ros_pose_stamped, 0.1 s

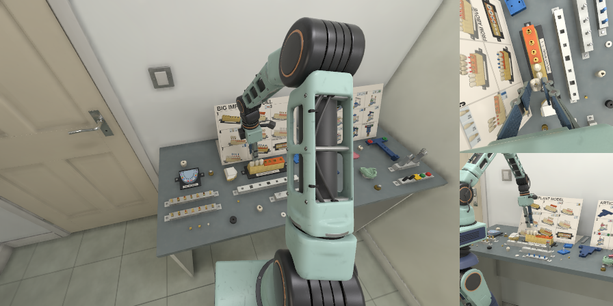R 551 8 122, 4 -16 -99, -98 -22 0, 29. Base. Camera -1 133 741, 67 -2 -74, -3 -100 0
pose: {position: {x: 0.5512, y: 0.0085, z: 0.1217}, orientation: {x: 0.778, y: -0.622, z: 0.066, w: 0.051}}
gripper: {position: 0.0288}
base: {forward: 0.0000, left: 0.0000, turn_left: 0.000}

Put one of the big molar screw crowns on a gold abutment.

pose: {position: {x: 0.5477, y: -0.0454, z: 0.1207}, orientation: {x: 0.782, y: -0.617, z: 0.066, w: 0.053}}
gripper: {position: 0.0000}
